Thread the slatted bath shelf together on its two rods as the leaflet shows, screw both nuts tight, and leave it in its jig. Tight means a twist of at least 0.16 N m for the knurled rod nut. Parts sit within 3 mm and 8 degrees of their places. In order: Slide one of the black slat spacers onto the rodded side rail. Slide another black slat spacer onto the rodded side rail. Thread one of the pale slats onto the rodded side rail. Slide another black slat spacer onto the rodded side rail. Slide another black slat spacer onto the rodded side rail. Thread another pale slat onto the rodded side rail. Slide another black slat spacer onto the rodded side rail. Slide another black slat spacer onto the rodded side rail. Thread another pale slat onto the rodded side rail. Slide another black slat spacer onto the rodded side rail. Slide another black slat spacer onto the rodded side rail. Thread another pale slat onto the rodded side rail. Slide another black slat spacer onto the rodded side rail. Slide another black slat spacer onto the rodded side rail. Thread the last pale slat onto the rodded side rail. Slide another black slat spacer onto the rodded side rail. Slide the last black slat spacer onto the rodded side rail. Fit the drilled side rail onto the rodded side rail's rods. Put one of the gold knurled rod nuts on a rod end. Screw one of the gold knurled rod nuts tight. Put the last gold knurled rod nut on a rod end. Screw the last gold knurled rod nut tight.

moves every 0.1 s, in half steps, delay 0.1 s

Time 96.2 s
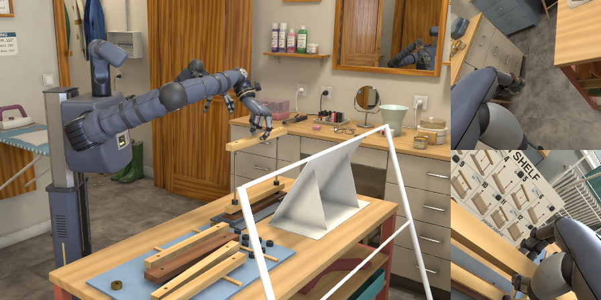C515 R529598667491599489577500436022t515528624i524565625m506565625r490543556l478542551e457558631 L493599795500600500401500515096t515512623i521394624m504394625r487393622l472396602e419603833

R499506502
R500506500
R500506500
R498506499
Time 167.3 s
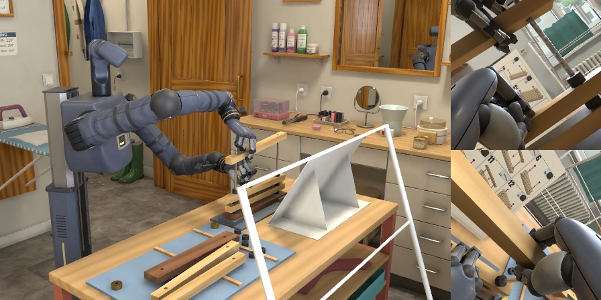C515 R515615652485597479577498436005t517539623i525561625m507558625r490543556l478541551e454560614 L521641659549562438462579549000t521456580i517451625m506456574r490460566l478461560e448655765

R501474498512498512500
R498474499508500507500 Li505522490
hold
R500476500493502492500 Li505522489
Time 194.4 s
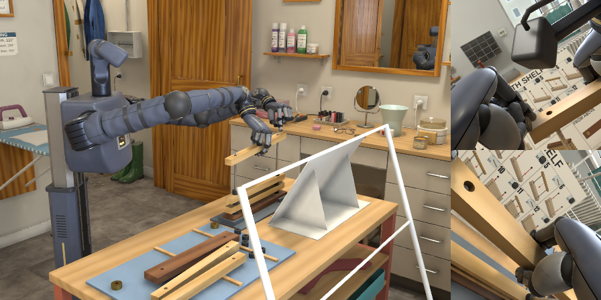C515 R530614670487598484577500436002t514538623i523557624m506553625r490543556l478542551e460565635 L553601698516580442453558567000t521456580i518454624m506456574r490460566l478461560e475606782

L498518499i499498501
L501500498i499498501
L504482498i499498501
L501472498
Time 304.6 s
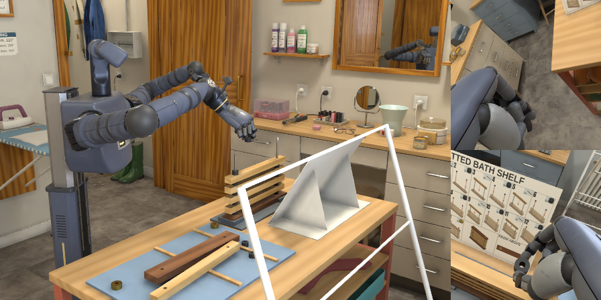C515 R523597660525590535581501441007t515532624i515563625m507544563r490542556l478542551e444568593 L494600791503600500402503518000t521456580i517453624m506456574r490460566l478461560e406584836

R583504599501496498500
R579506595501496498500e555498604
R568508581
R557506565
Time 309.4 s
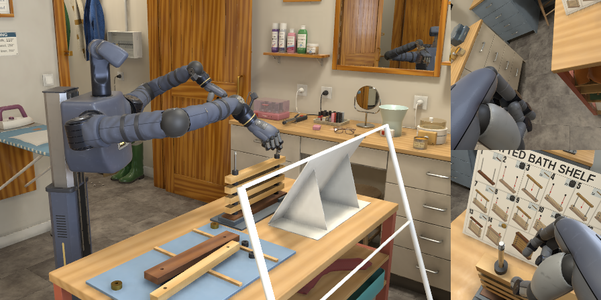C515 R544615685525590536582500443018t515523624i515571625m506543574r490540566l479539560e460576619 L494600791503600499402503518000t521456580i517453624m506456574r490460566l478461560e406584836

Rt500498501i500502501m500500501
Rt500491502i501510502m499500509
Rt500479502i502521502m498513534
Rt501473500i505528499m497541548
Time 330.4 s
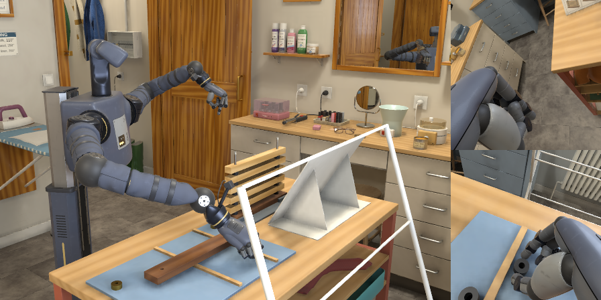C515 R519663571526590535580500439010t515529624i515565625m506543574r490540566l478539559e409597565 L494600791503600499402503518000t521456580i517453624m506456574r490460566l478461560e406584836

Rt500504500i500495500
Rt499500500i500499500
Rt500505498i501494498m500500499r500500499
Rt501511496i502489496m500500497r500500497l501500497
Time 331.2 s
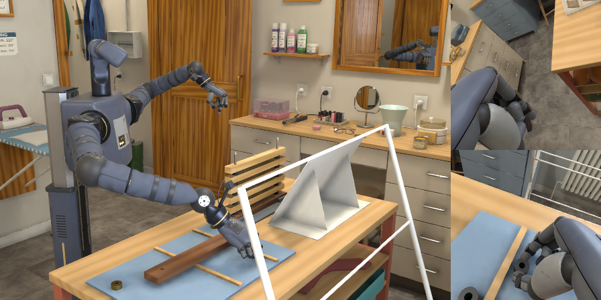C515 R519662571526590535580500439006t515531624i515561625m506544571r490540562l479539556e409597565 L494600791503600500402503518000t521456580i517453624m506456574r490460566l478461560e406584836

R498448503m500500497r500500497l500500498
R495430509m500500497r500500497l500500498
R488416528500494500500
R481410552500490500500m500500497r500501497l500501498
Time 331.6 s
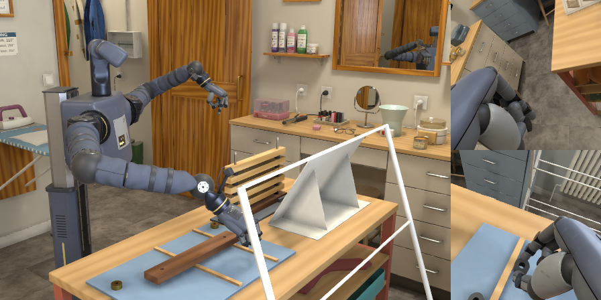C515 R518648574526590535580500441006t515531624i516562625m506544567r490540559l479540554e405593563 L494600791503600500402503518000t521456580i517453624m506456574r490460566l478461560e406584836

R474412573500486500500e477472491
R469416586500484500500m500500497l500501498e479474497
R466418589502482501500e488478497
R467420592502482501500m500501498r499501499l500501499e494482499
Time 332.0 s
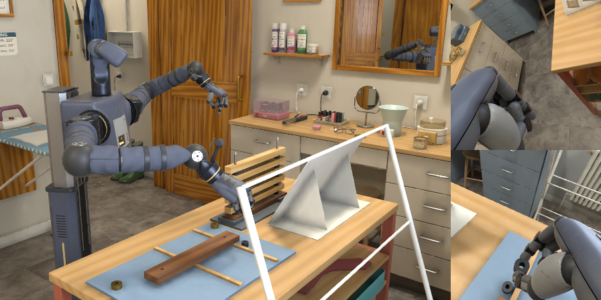C515 R511630591522590537586500449006t515532624i516562625m506544564r490541557l478541551e401588562 L494600791503600500402503518000t521456580i517453624m506456574r490460566l478461560e406584836

R467420592502482501500e497478501
R467420592502482501500 Le500500500
R467418592500482500500r500502499
R469420593500482500500
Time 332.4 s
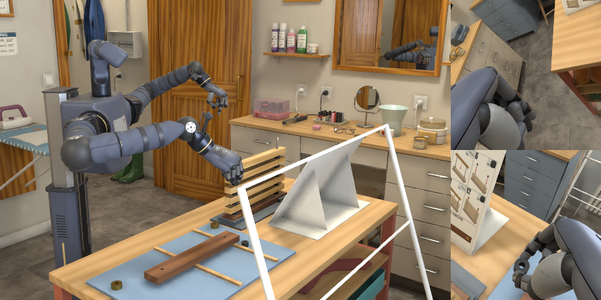C515 R504613610518590540592499461006t515532624i516562625m506545563r490542556l478542551e402583563 L494600791503600499402503518000t521456580i517453624m506456574r490460566l478461560e406584836

R478430594502484501500
R492438593502484501500
R513460581
R528482567
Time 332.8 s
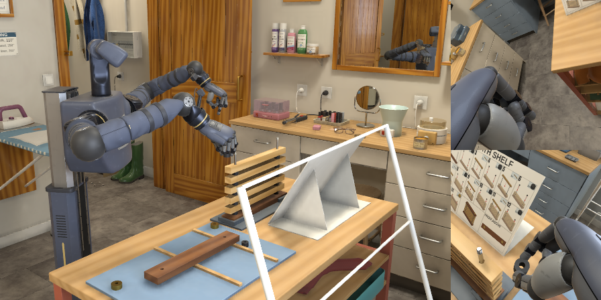C515 R502600629513590542595500470006t515532624i516562625m506545563r490543555l478542551e411578566 L494600791503600500402503518000t521456580i517453624m506456574r490460566l478461560e406584836

R529494549
R521498531
R511500513
hold
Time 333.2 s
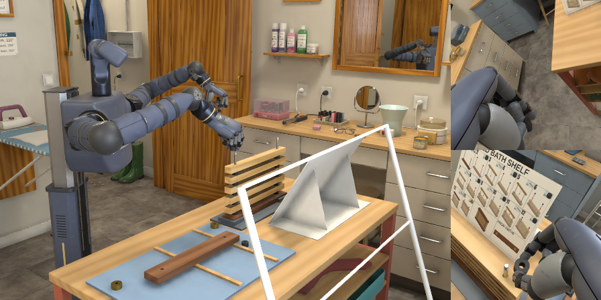C515 R506599637513590542595500470006t515532624i516562625m506545563r490543555l478542551e419576570 L494600791503600500402503518000t521456580i517453624m506456574r490460566l478461560e406584836

R500500500
hold
hold
R502502508
R505502515
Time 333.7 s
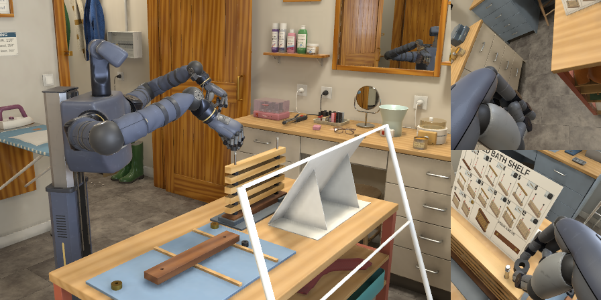C515 R507599637513590542595500470006t515532624i516562625m506545563r490543555l478542551e419576570 L494600791503600499402503518000t521456580i517453624m506456574r490460566l478461560e406584836

R505502519
R506502517
R504504514
R502504508
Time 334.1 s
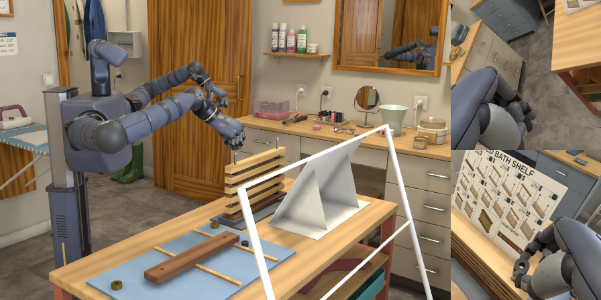C515 R508600641513590542595500470006t515532624i516562625m506545563r490543555l478542551e422576572 L494600791503600499402503518000t521456580i517453624m506456574r490460566l478461560e406584836

R500506504
R500506500
R500508500
R500510500
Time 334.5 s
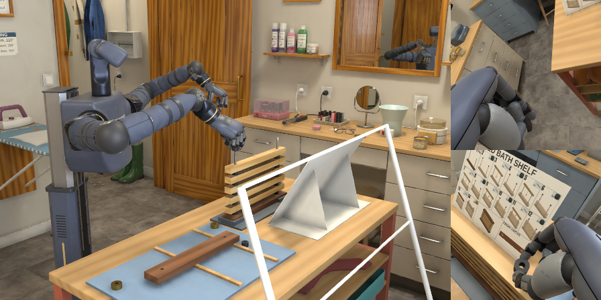C515 R508601641513590542595500470006t515532624i516562625m506545563r490543555l478542551e422576572 L494600791503600500402503518000t521456580i517453624m506456574r490460566l478461560e406584836

R500516500
R500524500
R500536500e498506499
R500546500
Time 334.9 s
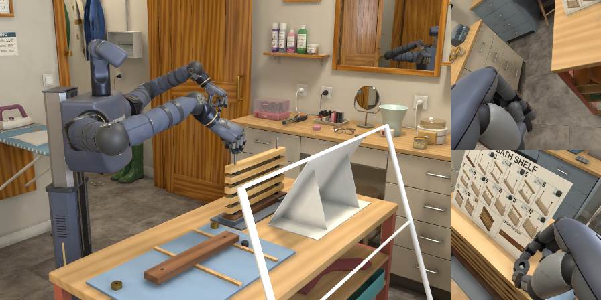C515 R508605642513590542595500470006t515532624i516562625m506545563r490543555l478542551e422578571 L494600791503600499402503518000t521456580i517453624m506456574r490460566l478461560e406584836

R499540497
R498530499t502510497i501491497
R500514500t500503499i500497499
Rt500499500i500501500
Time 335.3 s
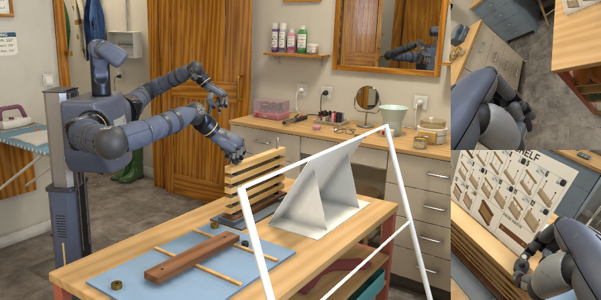C515 R508613642513590542595500470007t516532624i516562625m506545563r490543555l478542551e421580571 L494600791503600500402503518000t521456580i517453624m506456574r490460566l478461560e406584836

Rt499498500i500502500
Rt500497500i500503500
Rt500496500i500504500
Rt500494500i500506500m500498503r500498504l501498502
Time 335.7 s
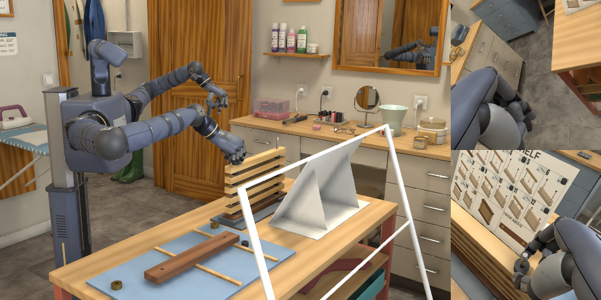C515 R508613642513590542595500470011t515529624i515565625m506545563r490543555l478542551e421580571 L494600791503600499402503518000t521456580i517453624m506456574r490460566l478461560e406584836

Rm500498507l500499503
Rm500498508r500498507l501498506
Rm500500506r500500504
Rm500501505r500500503l500499502
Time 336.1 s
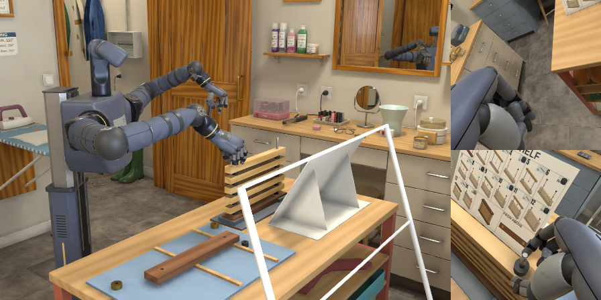C515 R508613642513590542595500470018t515524624i515570625m506542570r490541561l479540555e421580571 L494600791503600499402503518000t521456580i517453624m506456574r490460566l478461560e406584836

Rm500500502r500500502l500500502
Rm500501502r500500502
Rr500500502
Rr500500502l500500502
R499498497
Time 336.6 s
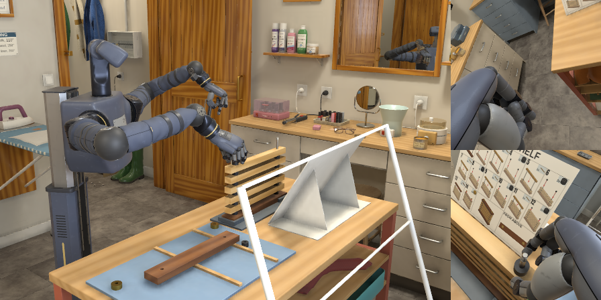C515 R508613642513590542595500470019t515523624i515570625m507544574r490541565l478539559e421580571 L494600791503600499402503518000t521456580i517453624m506456574r490460566l478461560e406584836

R495490485r500499501
R490480466l501500500
R488480442
R489490424497506501500
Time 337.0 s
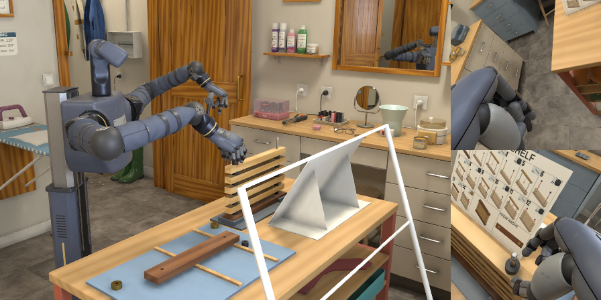C515 R506610635513590542595500470019t515523624i515570625m507544574r490540566l479539560e416580568 L494600791503600499402503518000t521456580i517453624m506456574r490460566l478461560e406584836

R496512424495524501500
R504536433493542505500
R513560434490552506500e503502502
R517572427489556507500 Le500500500
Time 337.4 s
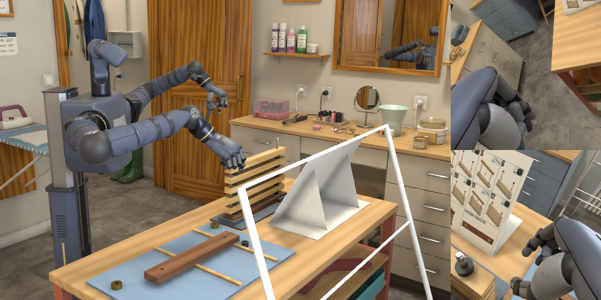C515 R507617619521592533585500447019t515523624i515570625m507544574r490540566l479539559e413582566 L494600791503600500402503518000t521456580i517453624m506456574r490460566l478461560e406585836

R519574421491556508500
R519576421491556508500
R518576422492556509500
R517572427492554509500
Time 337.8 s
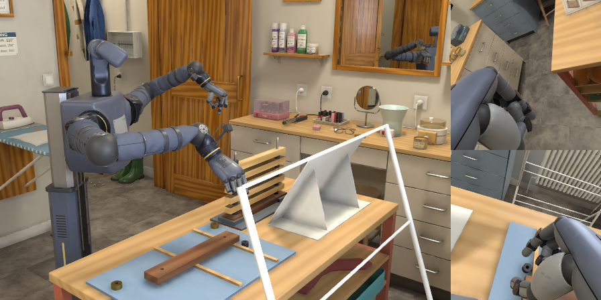C515 R511633601525595517556500417019t515523624i515570625m507544574r490540566l479539559e418585568 L494600791503600500402503518000t521456580i517453624m506456574r490460566l478461560e406584836

R516570440494546510500
R512570456495538509500
R506572469497522505500
R503572479
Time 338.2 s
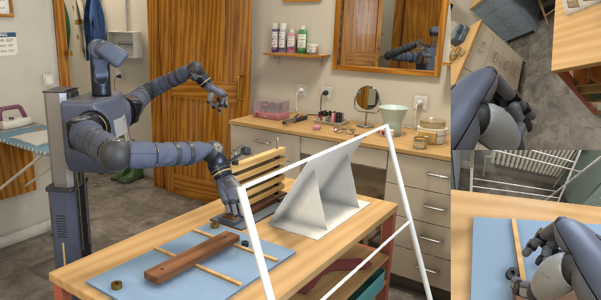C515 R514648591523597508532500405019t515523624i515570625m507544574r490540566l479539559e425590572 L494600791503600500402503518000t521456580i517453624m506456574r490460566l478461560e406584836

R502560489e507516504
R499542497
R500520500
hold
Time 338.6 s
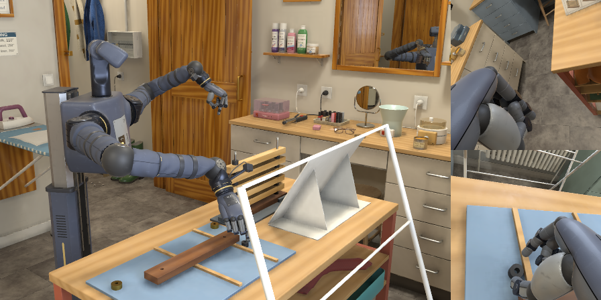C515 R514658589523597508532500405019t515523624i515570625m507544574r490540566l479539559e426593572 L494600791503600500402503518000t521456580i517453624m506456574r490460566l478461560e406585836

hold
hold
R499512502
R498522503
R499524502
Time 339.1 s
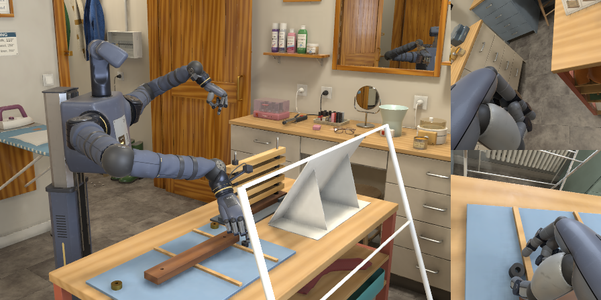C515 R514659590523597508532500405019t515523624i515570625m507544574r490540566l479539559e426594573 L494600791503600499402503518000t521456580i517453624m506456574r490460566l478461560e406585836

R500518500t500503500i499497500
R500510500i499496500
hold
Rt500503500i500496500
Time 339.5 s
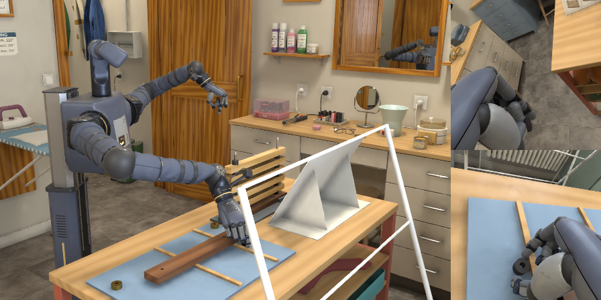C515 R514662590523597508532500405015t515526624i515567625m507544574r490540566l479539559e426595573 L494600791503600499402503518000t521456580i517453624m506456574r490460566l478461560e406585836

Ri500496500
Ri500496500
Rt500503500i500496500
Ri501496500
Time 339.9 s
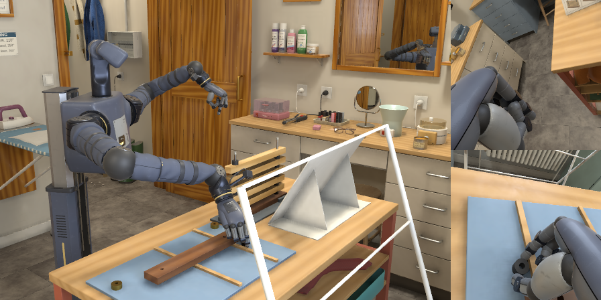C515 R514663590523597508532500405011t515527624i515563625m507544574r490540566l479539559e426595573 L494600791503600499402503518000t521456580i517453624m506456574r490460566l478461560e406585836

Rt500503500i501496500
Rt500501500i500498499
Rt500506499i500494498m500500499r500500499l500500499
Rt500511497i501490496m500500497r500500497l500500497
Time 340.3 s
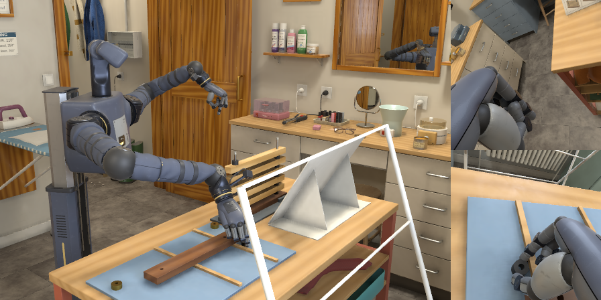C515 R514662590523597508532500405009t515528624i516561625m507544574r490540566l479539559e426595573 L494600791503600499402503518000t521456580i517453624m506456574r490460566l478461560e406585836

R500498500t501513497i502489497
R500486500t501511497i502491497m500500497r500500497
R500470500t501506499i501495499m500500497r500500497l501501498
R499448502m500500497l501501498
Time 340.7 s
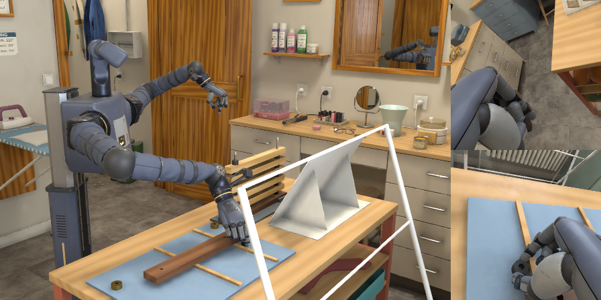C515 R514661590523597508532500405007t515529624i516560625m507544571r490540562l479539557e426594573 L494600791503600500402503518000t521456580i517453624m506456574r490460566l478461560e406585836

R496430507m500500497r500500497l500501498
R490414522500496500500m500500497r500501498l500500498e490466494
R482404538500490500500e488460493
R473400554500486500500m500500498r500501499l500501498e489458496 Le500498500
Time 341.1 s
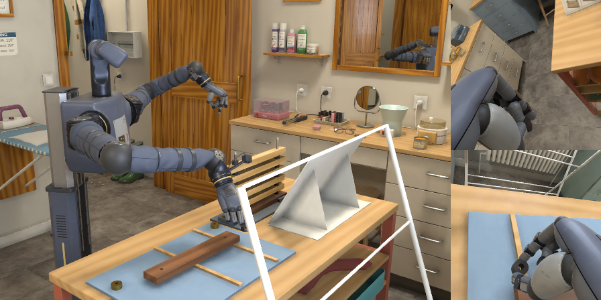C515 R513645593523597508534500406008t516529624i516561625m507544567r490540559l479540554e424587571 L494600791503600500402503518000t521456580i517453624m506456574r490460566l478461560e406583836

R466402566500484500500t501508498i501492498m500501498r500501498e492462498
R465402572500482500500t501509497i501491497m500501498e498462503
R467402573502482501500t501511497i501489497m500501498l500501499e501462505
R467404573501482503500t501512497i501488496m500500498r499501499e507458511
